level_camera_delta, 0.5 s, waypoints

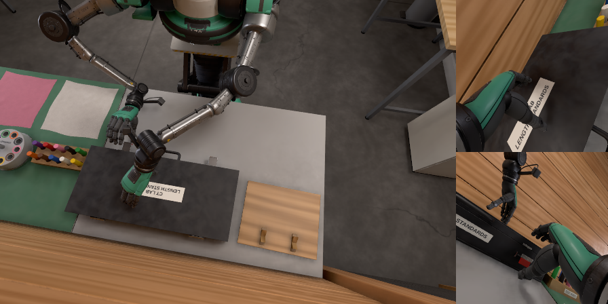R -376 816 348, -14 45 -88, -7 -89 -45, 90, tips 15 -5 124, 21 99 125, 4 99 125, -13 100 122, -28 99 105. L -277 766 166, 1 100 -1, 70 0 72, 96, tips 15 12 123, 21 -106 124, 4 -106 125, -13 -107 121, -28 -105 102. Base. Camera 1687, 1 94 35, 100 -1 0

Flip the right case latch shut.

R500500500500500500501t500500500i500500500m500500500r500500500l500500500 L501516499500500500499t500500500i500500500l500500500
